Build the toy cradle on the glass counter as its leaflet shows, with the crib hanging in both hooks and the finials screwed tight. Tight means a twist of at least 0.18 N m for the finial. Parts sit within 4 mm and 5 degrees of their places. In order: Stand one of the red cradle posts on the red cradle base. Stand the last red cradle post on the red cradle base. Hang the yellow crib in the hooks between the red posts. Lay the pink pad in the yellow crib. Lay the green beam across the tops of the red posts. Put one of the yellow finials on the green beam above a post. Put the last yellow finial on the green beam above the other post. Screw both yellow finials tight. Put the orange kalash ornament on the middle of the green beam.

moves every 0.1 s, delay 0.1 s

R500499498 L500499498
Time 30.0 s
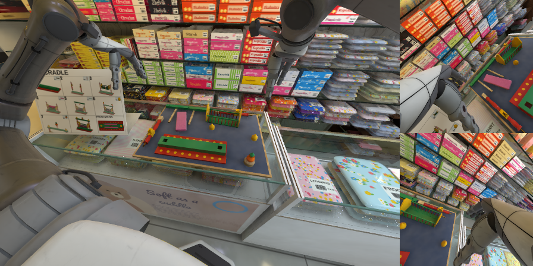C542 R556548358500600500547500588104t509490633i525612635m507613635r489613631e612518284 L434549377500600500453500412104t509510633i525388635m507387635r489387631e368555314 E528543

R500497498 L501497498
R501492499e499494501 L501492498e500492500
R501486499e499487501 L500485498e500486500
R501480498e499482501 L500479498e500480501
R500475497e498480501 L500475498e501476501
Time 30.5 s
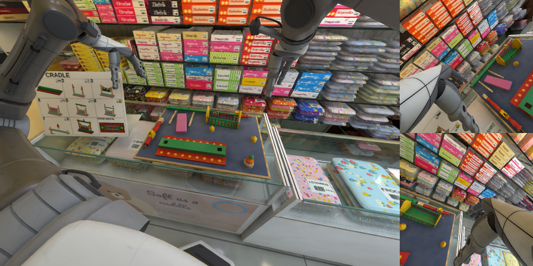C542 R556547358500600500547500588104t509490633i525612635m507613635r489613631e612518284 L434548377500600500453500412104t509510633i525388635m507387635r489387631e368554314 E528543

R500475498e498479501 L501475499e501476501
R500479499e499481501 L501478499e500479501
R501480499e499481501 L500479498e500480500
R501481498e499483501 L500481498e500481500
R500482498e499484501 L500482498e500482500
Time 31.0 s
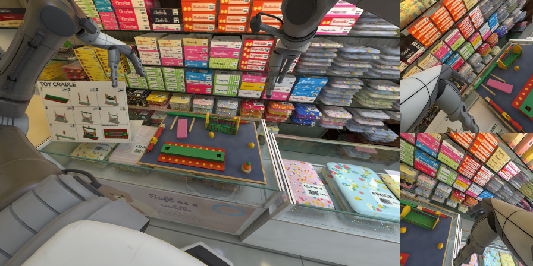C542 R556546358500600500547500588104t509490633i525612635m507613635r489613631e612517284 L434547377500600500453500412104t509510633i525388635m507387635r489387631e368553314 E528543

R500482498e499484502 L500482498e500483500
R500479498e499481502 L501479498e500480500
R501478498e499479501 L501478498e500478500
R501478498e499480501 L500478498e500478500
R501479498e499481501 L500478498e500479500
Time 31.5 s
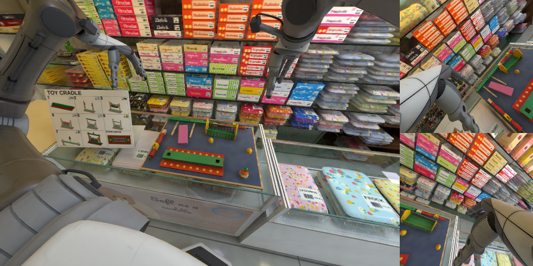C542 R556546358500600500547500588104t509490633i525612635m507613635r489613631e612517284 L434547377500600500453500412104t509510633i525388635m507387635r489387631e368554314 E528543

R500480499e499482502 L501479499e500480501
R500482499e499482502 L501482499e500481500
R500486498e500484502 L500486498e500485499
R501491498 L500491498
hold
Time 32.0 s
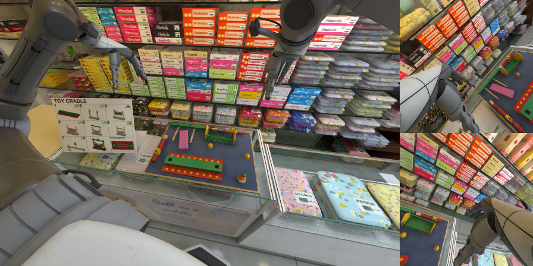C542 R556548358500600500547500588104t509490633i525612635m507613635r489613631e612518284 L434549377500600500453500412104t509510633i525388635m507387635r489387631e368556314 E528543

hold
hold
hold
hold
B498502504
B491508517
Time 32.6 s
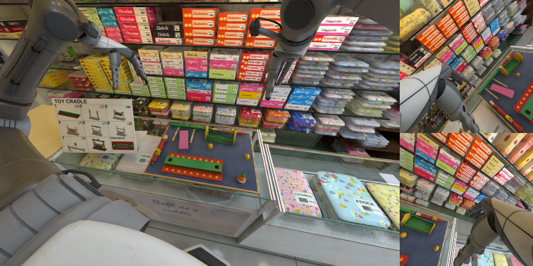C542 R556548358500600500547500588104t509490633i525612635m507613635r489613631e611518284 L434549377500600500453500412104t509510633i525388635m507387635r489387631e367555314 E528543

B482516534
B474523549
B469528559
B467529563
B468527561
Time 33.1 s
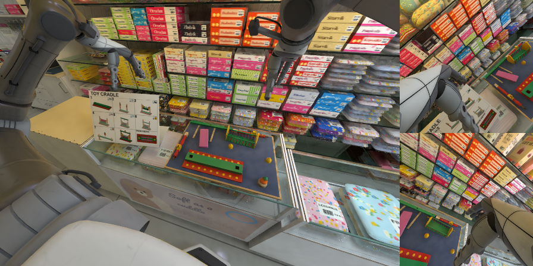C542 R556547357500600500547500588104t509490633i525612635m507613635r489613631e608518286 L434549376501600500453500412104t509510633i525388635m507387635r489387631e363556310 E528543

B473523552
B481517537
B490509520
hold
hold
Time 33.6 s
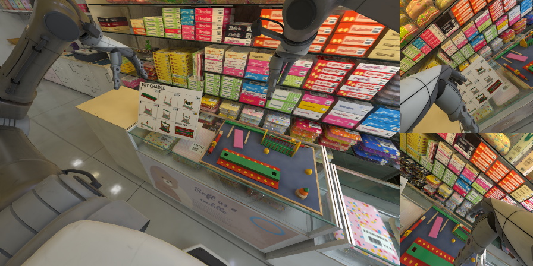C542 R558547358501600500547500588104t509490633i525612635m507613635r489613631e614519284 L436549377501600500453501412104t509510633i525388635m507387635r489387631e370554315 E528543

hold
hold
R494497496
hold
hold
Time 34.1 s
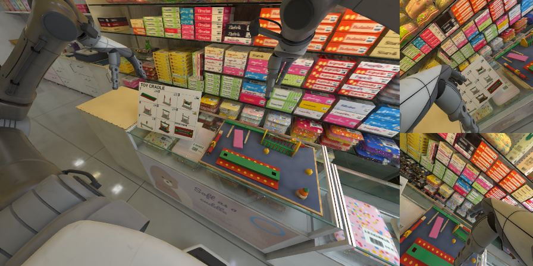C542 R556548358500600500547500588104t509490633i525612635m507613635r489613631e612518284 L434549377501600500453500412104t509510633i525388635m507387635r489387631e368555314 E528543

hold
hold
hold
E490500
E465500
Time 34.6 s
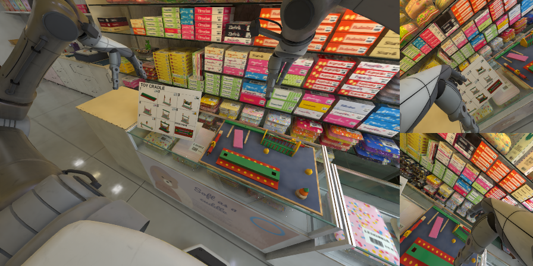C542 R556548358500600500547500588104t509490633i525612635m507613635r489613631e611518284 L434549377500600500453500412104t509510633i525388635m507387635r489387631e368555314 E528543

E434500
E411500
E407499
E425499
hold
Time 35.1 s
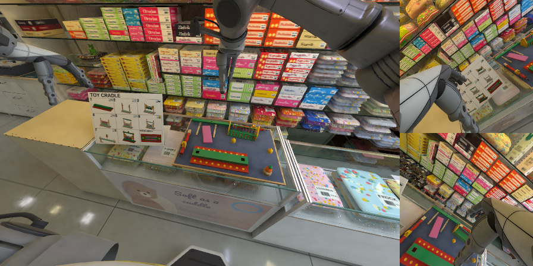C542 R505548370500600500511500599104t509490633i525612635m507613635r489613631e584518322 L385549342500600500489500401104t509510633i525388635m507387635r489387631e346555260 E506543

hold
hold
hold
hold
hold
hold
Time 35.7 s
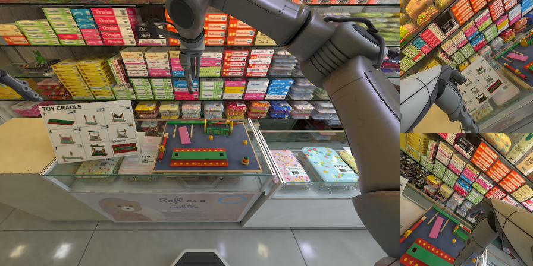C542 R490548370500600500500500600104t509490633i525612635m507613635r489613631e574518330 L373549329500600500500500400104t509510633i525388635m507387635r489387631e344555243 E500543

hold
Lr500505501
Lr499529498
Li501500500r499563474
Lr500560447
Lr504531450
Lr501506473
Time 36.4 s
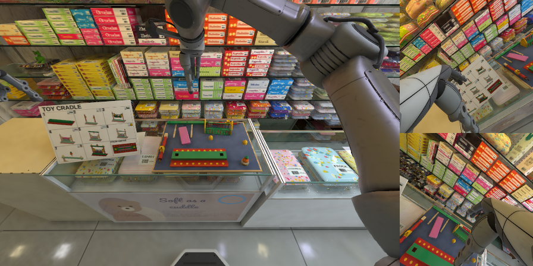C542 R490548370500600500500500600104t509490633i525612635m507613635r489613631e574518330 L373549329500600500500500400104t509510633i526388635m507387635r489457583e344555243 E500543

Lr500501492
Lr500500494
hold
Rr500495501
Rr499471498
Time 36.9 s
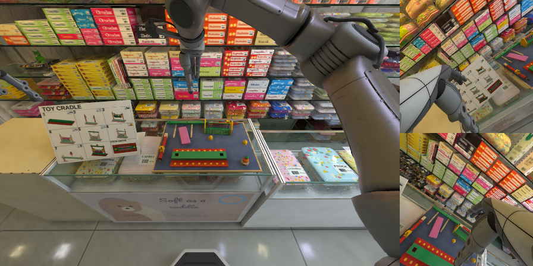C542 R490548370500600500500500600104t509490633i525612635m507613635r489612632e574518330 L373549329500600500500500400104t509510633i526388635m507387635r489457571e344555243 E500543

Ri501500500r499437474
Rr500441447
Rr504469450
Rr501493473
Rr501498491
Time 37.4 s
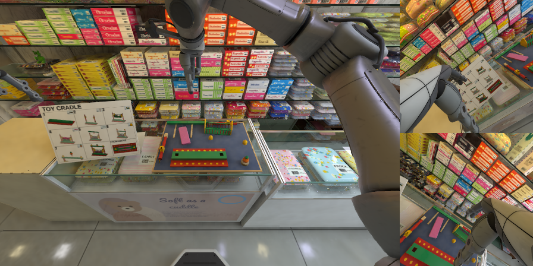C542 R490548370500600500500500600104t509490633i526612635m507613635r489543577e574518330 L373549329500600500500500400104t509510633i526388635m507387635r489457571e344555243 E500543

Rr500500494
hold
R500500497499500502500
R497502494498500505500e501503501
R494503491496501508500e504503500
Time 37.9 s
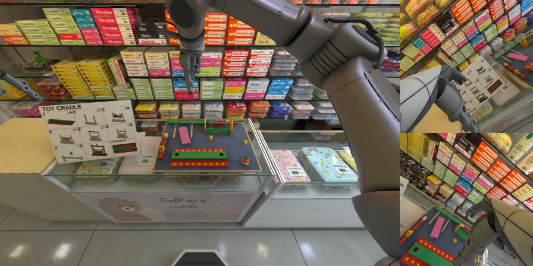C542 R489548369497600498500502600104t509490633i526612635m507613635r489543571e575519331 L373549329500600500500500400104t509510633i526388635m507387635r489457571e344555243 E500543

R491504486492501512500e506504500
R488504482489502517500e509507500
R485502477487504521500e512508500
R483499473483505524500e514508499
R482495469478507527500e516511499
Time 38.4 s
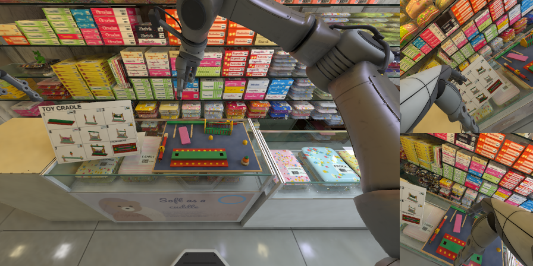C542 R479550358464591478502524597104t509490633i526612635m506613635r489543571e581522330 L373549329500600500500500400104t509510633i526388635m507387635r489457571e344555243 E500543

R483488466473510529500e519513498
R484480466468513531500e521514497
R486472468463515532500e523515496
R490463473458518532500e524515495
R496455481451520532500e525517494
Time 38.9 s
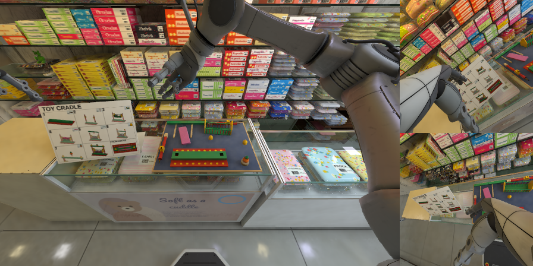C542 R468535340417533456496576564104t509490633i526612635m506613635r489543571e592527328 L373549329500600500500500400104t509510633i526388635m507387635r489457571e344555243 E500543

R503451492445522531500e526520493
R511448507440524530500e527519491
R518450523436525529500e526518490
R525455538431526529500e525516489
R533464550429527529500e525512487
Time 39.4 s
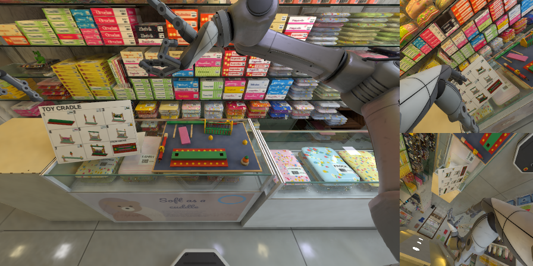C542 R474506350411456514454584469104t509490633i526612635m506613635r489543571e606533322 L373549329500600500500500400104t509510633i526388635m507387635r489457571e344555243 E500543

R542477558431528529500e525508485
R550492561432529529500
R557507558434529528500
R561523552437529528500
R563537544440530528500
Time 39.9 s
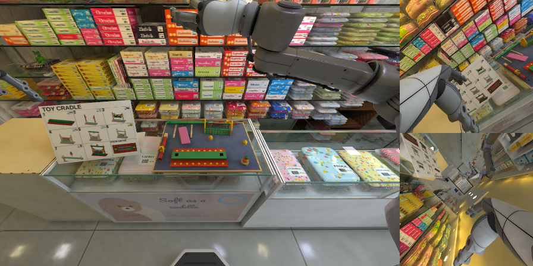C542 R503506385460498592410485460104t509490633i526612635m506613635r489543571e620534312 L373549329500600500500500400104t509510633i526388635m507387635r489457571e344555243 E500543

R564549533442532527500
R563557520446533525500
R561560507450533523500
R557560496455533520500
R554559487459533516500
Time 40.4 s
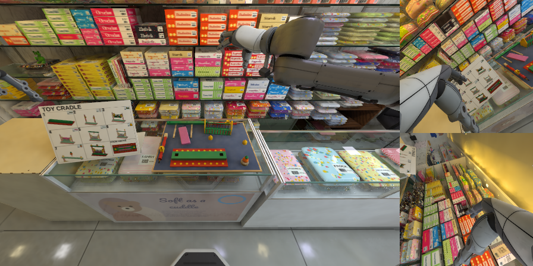C542 R537540394494574567432448552104t509490633i526612635m506613635r489543571e630534301 L373549329500600500500500400104t509510633i526388635m507387635r489457571e344555243 E500543

R549554480463532513500
R544548475468530510500
R539542472473527507500
R533534472477523504500
R527526474481520502500
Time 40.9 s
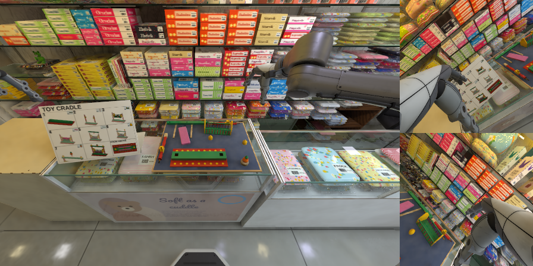C542 R559567380500598517481483597104t509490633i526612635m506613635r489543571e636532293 L373549330500600500500500400104t509510633i526388635m507387635r489457571e344555243 E500543

R521520477485516501500
R515514483489512500500
R510508489493507499500
R505503494497503499500
hold
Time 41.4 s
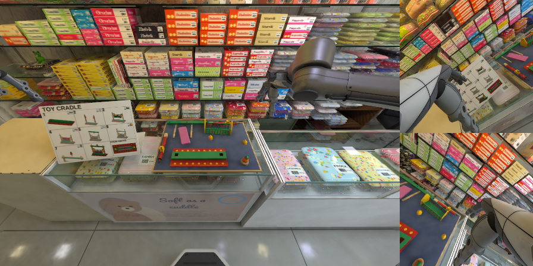C542 R566574371500600500500500600104t509490633i526612635m506613635r489543571e638531291 L373549330500600500500500400104t509510633i526388635m507387635r489457571e344555243 E500543

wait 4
R501498498
hold
R501499498
hold
hold
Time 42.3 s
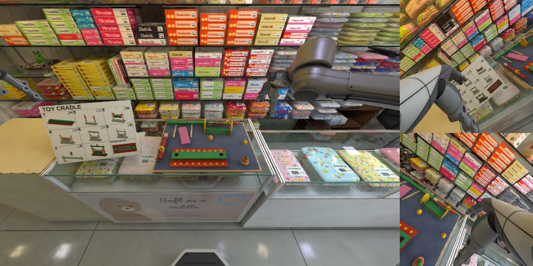C542 R566574371501600500500500600104t509490633i526612635m506613635r489543571e638531291 L373549330500600500500500400104t509510633i526388635m507387635r489457571e344555243 E500543

L510504504t501496501i500503501m500502500
L521509510t501493501i500506501m500505500
L533513516i500505500m500505500
L541516521500501500500i500503500m500505500
L545518523t500497500m500502500
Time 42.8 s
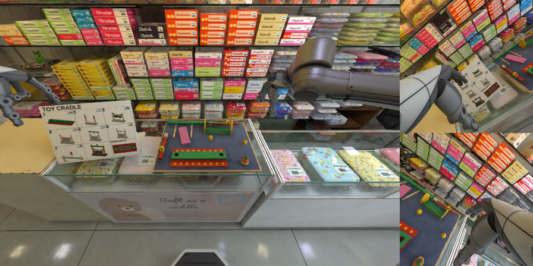C542 R566574371501600500500500600104t509490633i526612635m506613635r489543571e638531291 L386555337500600499500499400094t510503634i526394636m506393635r489457571e344546246 E500543

L544519522501501500500t500484501i499507501m500508500r500499498
L535515517t500501500i500500499m500501500r500499500
L525511512502500498500t499505499i500499499r500500501
L522510511
L523511513501501499500
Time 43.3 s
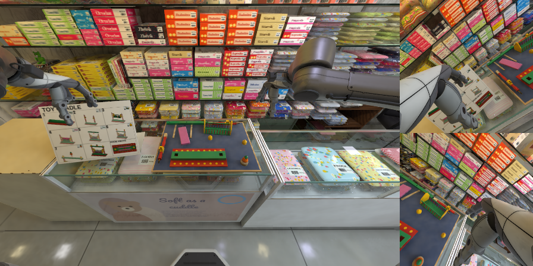C542 R566574371500600500500500600104t509490633i526612635m506613635r489543571e637531291 L404563347500600500499500400091t510502634i525395635m506395635r489456571e346535255 E500543

L531514517
L541517521
L546518523501501500500
L546519523
L545519522500501500500
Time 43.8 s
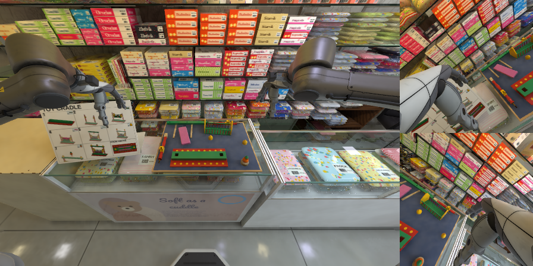C542 R566574371501600500500500600104t509490633i526612635m506613635r489543571e638531290 L425573358500600500497500400092t510503634i525395635m506395635r489457571e355554284 E500543

L544519522500502500500
L544519523
L544520523501501500500
L544520523
L543519523501501500500
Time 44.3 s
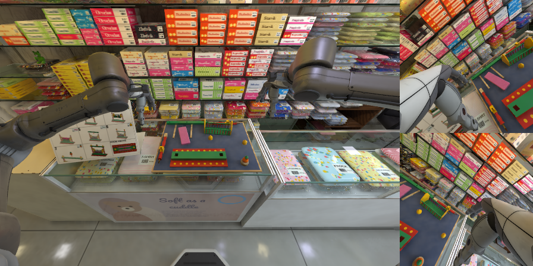C542 R566574371501600500500500600104t509490633i526612635m506613635r489543571e638531290 L449584372500600499495499400092t510503634i525395635m506395635r489457571e374565307 E500543

L543519523
L543520523
L543520523501501499500
L543519524
L542519524501501500500
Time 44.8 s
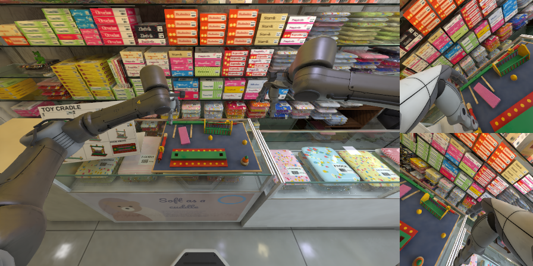C542 R566574371501600500500500600104t509490633i526612635m506613635r489543571e637531290 L474595385500600499494499400092t510503634i525395635m506395635r489457571e396572322 E500543

L542519523e540506517
L541520523502501499500e540505515
L541519524
L541519524501501499500
L542519524
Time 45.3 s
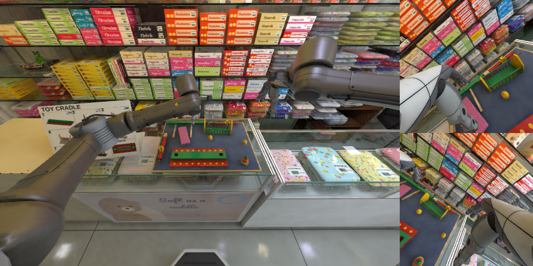C542 R566574370500600500500500600104t509490633i526612635m506613635r489543571e637531290 L498605398499600499491499400092t510503634i525395635m506395635r489457571e420574330 E500543

L541520524
L541519524502501499500
L541519524
L539518524e554495499
L531515519
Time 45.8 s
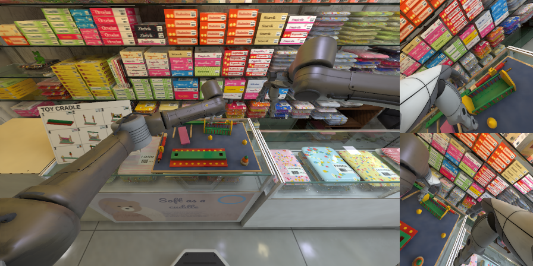C542 R566574370500600500500500600104t509490633i526612635m506613635r489543571e637531290 L522616411499600499490499401092t510503634i525395635m506395635r489457571e448574332 E500543

L521510513
L509505507501501498500
L500501502
L496500500501500499500
hold
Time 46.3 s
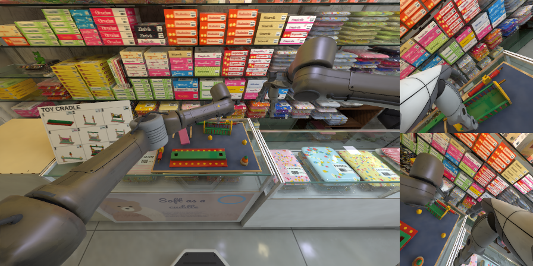C542 R566574370500600500500500600104t509490633i526612635m506613635r489543571e637531290 L529620415500600499489499401092t510503634i525395635m506395635r489457571e458573331 E500543

L498500499
L499505499
L498511499
L497518499501499499500
L497522499
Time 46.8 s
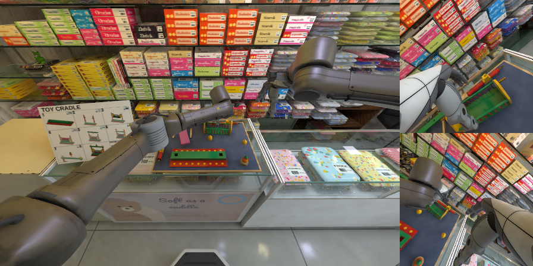C542 R566574370500600500500500600104t509490633i526612635m506613635r489543571e637531290 L528625416500600500490500401092t510503634i525395635m506395635r489457571e458576330 E500543

L498520499
L499515498
L499513498
L499513498
L499513499
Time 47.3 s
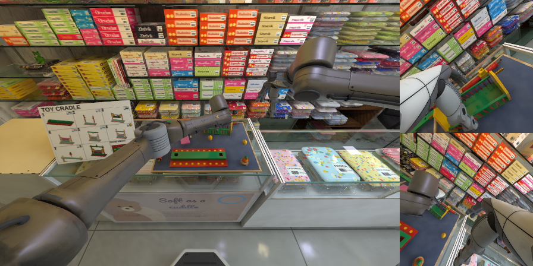C542 R566574370500600500500500600104t509490633i526612635m506613635r489543571e637531290 L528634416500600500490500401092t510503634i525395635m506395635r489457571e460581328 E500543

L498512499
L498510498
L499507498
hold
hold
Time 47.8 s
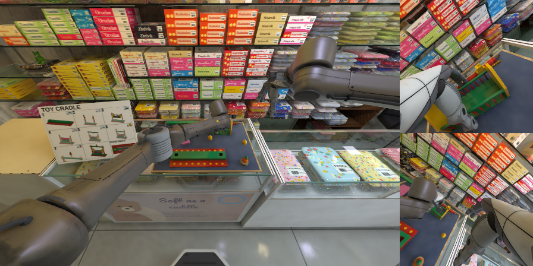C542 R566574370500600500500500600104t509490633i526612635m506613635r489543571e637531290 L528640416501600500490500401092t510503634i525395635m506395635r489457571e461583327 E500543

Lt500498500i500503500m500502500
Lt501495500i500506500m500505500
Lt501492500i500509500m500508500
L499499498t502490500i500510500m500510500
Lt502490500i500510500m500511500
Lt502489500i500510500m500511500
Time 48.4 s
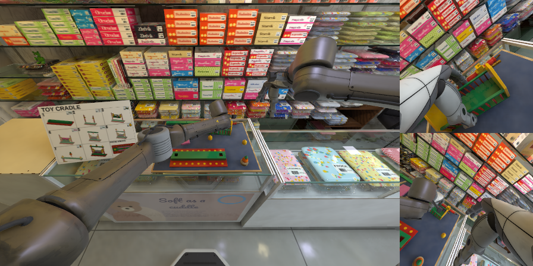C542 R566574370500600500500500600104t509490633i526612635m506613635r489543571e637531290 L528640416501600500490501401067t512491634i525408635m506407635r489457571e461583327 E500543

Lt502489500i500510500m500511500
Lt500501500i500500501m500505500
Lt500496500i500501500m500499500
Lt501489499i500504499m500500499r500500497
Lt501482499i499508499m500504499
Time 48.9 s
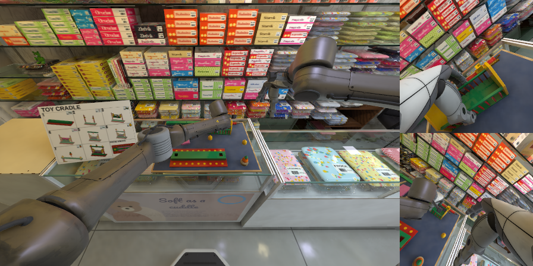C542 R566574370500600500500500600104t509490633i526612635m506613635r489543571e637531290 L528640416501600500490500401058t512487634i526412635m507414635r489457571e461583327 E500543

Lt501484499m500506499r500500497
Lt501484498i499511499m500508499r500500497
Lt501485498i500512499r500500497
Lt501484498i500513499r500500497
Lt500485498m499502500r500499497
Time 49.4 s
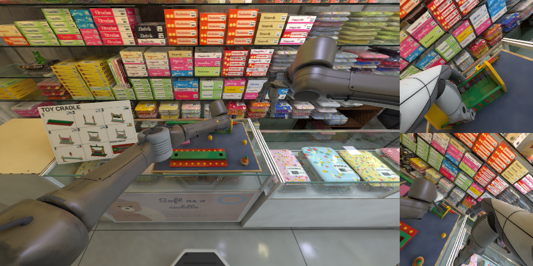C542 R566574370500600500500500600104t509490633i526612635m506613635r489543571e637531290 L528640416501600500490500401051t513484634i526413635m507420634r489456565e461583327 E500543

Lt500485498r500499497
Lt500484498r500499497
Lt500484498
Lt500484498r500499498
Lt500484498
Lt500484498r500498499
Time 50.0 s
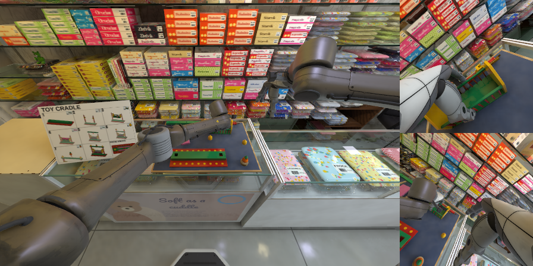C542 R566574370500600500500500600104t509490633i526612635m506613635r489543571e637531290 L528640416501600500490500401051t513484634i526414635m507420635r489453560e461583327 E500543

Lt500484498
L498498498t500484498
L497497497t500484498
L497497496t500484498
L498498497t500484498
Lt500484498
Lt500484498
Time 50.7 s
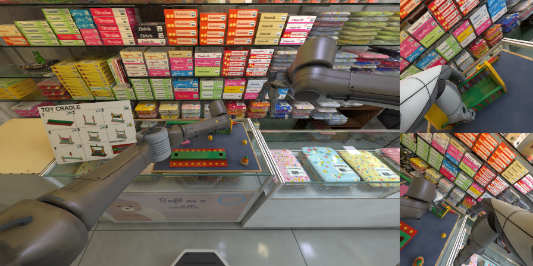C542 R566574370500600500500500600104t509490633i526612635m506613635r489543571e637531290 L528639415501600501490501400051t513484634i526414635m507420635r489453560e460583327 E500543

L499497498t500484498
L499491498t500484498
L499483498t500484498e500489504
L499473499t500484498
L498466499t500484498
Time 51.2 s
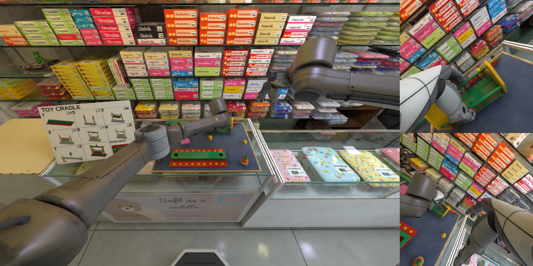C542 R566574370500600500500500600104t509490633i526612635m506613635r489543571e637531290 L528633415501600501490501400051t513484634i526414635m507420635r489453560e458580329 E500543

L499463498t500484498
L499463498t500484498
L499477498t500484498
L499491498t500484498
Lt499484498
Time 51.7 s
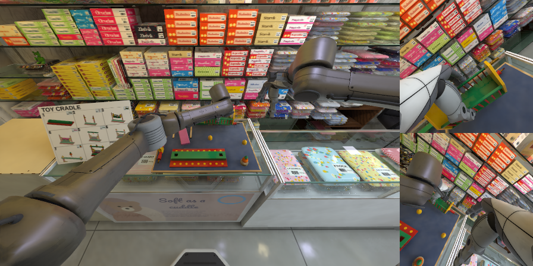C542 R566574370500600500500500600104t509490633i526612635m506613635r489543571e637531290 L528619415501600501490501401051t513484634i526414635m507420635r489453560e456574331 E500543

Lt499484498
Lt499484497i500511499
Lt499484497
R497503503500500501500t501505501i500496501m500496500 L497493498t499484498m499501500
R495510511500500502500t501509501i500492501m500493500 L494484497t499484498i499510500
R493520522500500504500t502511500i500490500m500491500 L484477492t499484498
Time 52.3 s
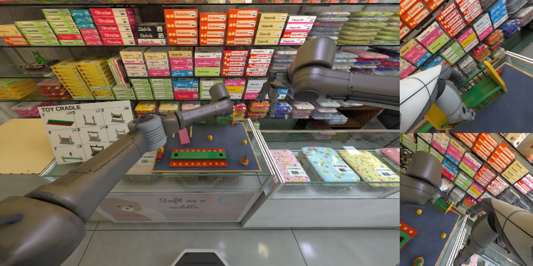C542 R565575372499600500500500600100t509493634i526609636m506610635r489543571e636533292 L527617415501600501490501401051t513484634i526414635m507420635r489453560e454573332 E500543

R490529532500500505500t502510500i500491499m500490500 L468476485500499500500t499484498e461496505
R487534537501500506500t502509500i500491499m500490500 L456478480499498500500t499485498e451499503
R487535539501500506500t502509500i500491500m500489500 L452479478499498500500t499485498e451499500
R489535539501500507500t502510500i500490500m500489500 L453477477499498500500t499485498
R489535538502501507500t502511500i500489500m500489500 L453477477498498501500t499485498i500510499
